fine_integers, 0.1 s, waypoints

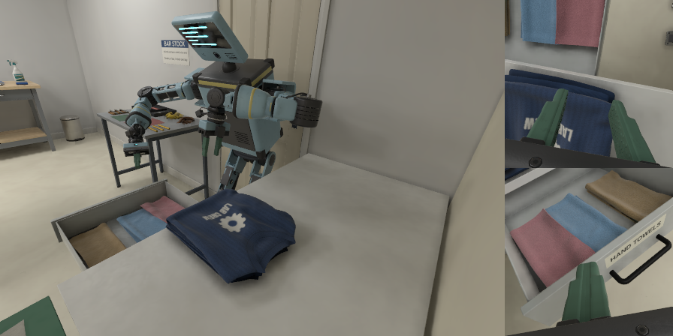R 514 -218 857, 47 71 -53, 83 -56 0, 0. L 435 194 1008, 19 -7 -98, -96 18 -20, 45. Base. Camera 1044 809 1353, -75 -51 -43, -58 81 4
51397,-21763,85677,-21242,-11325,-11781,0,43484,19450,100800,-19334,23267,-2640,4456,0,0,0

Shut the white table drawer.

50963,-22398,80895,-21248,-11317,-11767,39,43514,19447,100787,-19338,23270,-2635,4456,1,1,0
